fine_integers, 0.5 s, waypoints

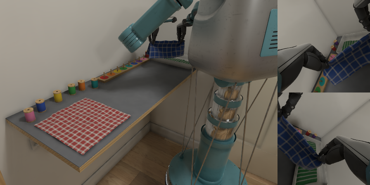R 460 -2 168, 11 -6 -99, 99 5 11, 0, tips 15 38 125, 21 51 126, 4 51 127. L 467 185 168, 11 -5 -99, -99 1 -11, 0, tips 14 -39 125, 22 -50 126, 6 -50 125. Base. Camera -620 702 461, 82 -33 -47, -36 -93 3
45953,-209,16828,20871,21829,464,0,1519,3815,12478,2135,5131,12553,400,5087,12696,46708,18546,16785,-21742,22071,-1774,0,1413,-3876,12528,2178,-5022,12565,597,-5032,12518,0,0,0

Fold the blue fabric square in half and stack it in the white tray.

45967,-339,16803,20958,21706,467,0,1975,7675,10384,1850,2716,11265,523,3485,11792,46887,18458,16859,-21620,22190,-1892,0,2051,-7877,10361,1767,-2410,11221,494,-3822,11807,8,-5,1
